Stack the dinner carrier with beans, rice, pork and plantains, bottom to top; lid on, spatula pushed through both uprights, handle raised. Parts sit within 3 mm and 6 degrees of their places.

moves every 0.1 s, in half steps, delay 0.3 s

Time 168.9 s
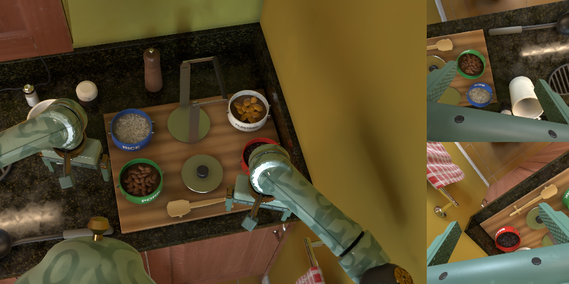C562 R539786364500600500401500516110e588736311 L442782382500600500401500517110e380734346

hold
L506496496501504498500
L513490491504512495500
L522482486507520490500
R499498497 L531476482511526487500
L537474478512532484500
L538474476512532484500
L537474478512532484500
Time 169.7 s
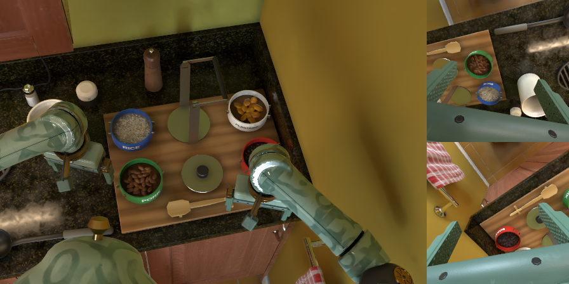C562 R539786364500600500401500516110e588736311 L446779381505600503404504527110e380734345

L537474478511532485500
L537472478511532485500
L538472476512532484500e503518490
L537474473510532483500e503520488
L537474473512532484500e506516492
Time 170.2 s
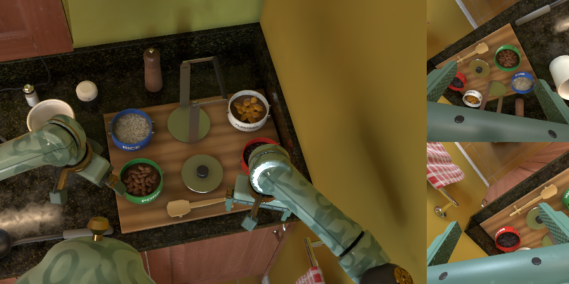C562 R539786364500600500401500516110e588736311 L456772375521597510417512555110e379736343

L538472476511532485500e507514495
L538472476511532485500
L537472473512532484500
L537472473512534484500
L537472473511532485500
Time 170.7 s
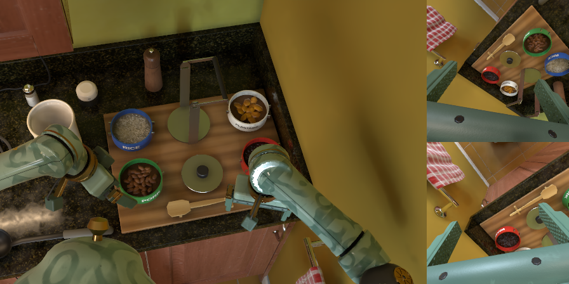C562 R539786364500600500401500516110e588736311 L466765368538592511439515578110e380740341

L537472473510532485500
L537472473510532483500
L537472473512532484500
L537472473512532484500e523518498
L536472471512532484500e526518497
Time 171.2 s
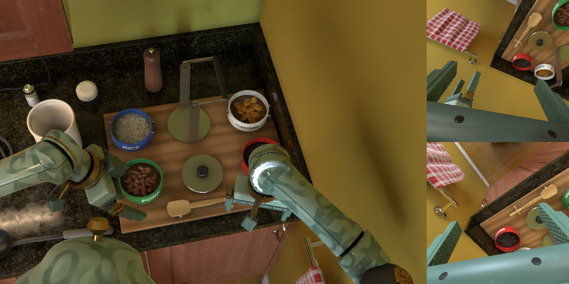C562 R539786364500600500401500516110e588736311 L475758361553584506468513594110e383743341

L536472471512532484500e525516499
L536470471511532485500e526512501
L532474475509528486500e525510503
L525480481508522488500
L515488487505514494500
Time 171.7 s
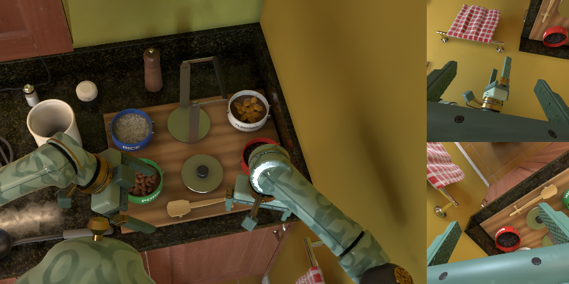C562 R539786364500600500401500516110e588736311 L485751353566575497499505600110e388747340

L505494494502506496500
L501498498
hold
hold
B502501503
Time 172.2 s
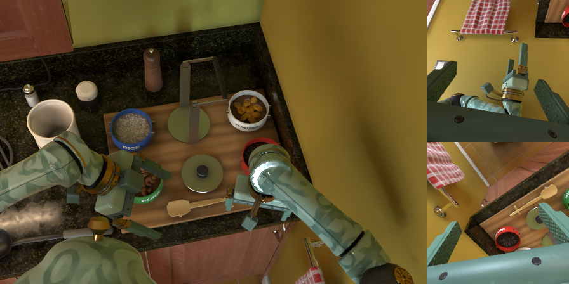C562 R539786364500600500401500516110e588736311 L490747350570571491513500599110e393749341

B507505509
B513510518
B518513525
B521515529
B522515529
B519514526
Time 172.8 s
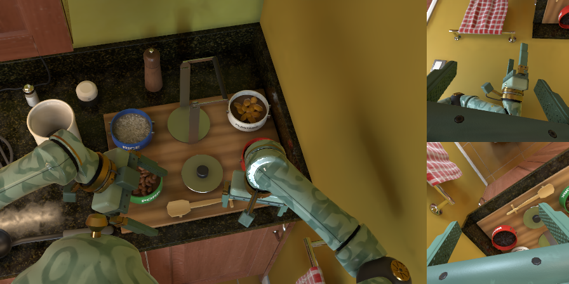C562 R535786368499600500401499513110e585736317 L487747352570571493511500599110e389749342

B514510520
B508506511
hold
B500500501
B501500502
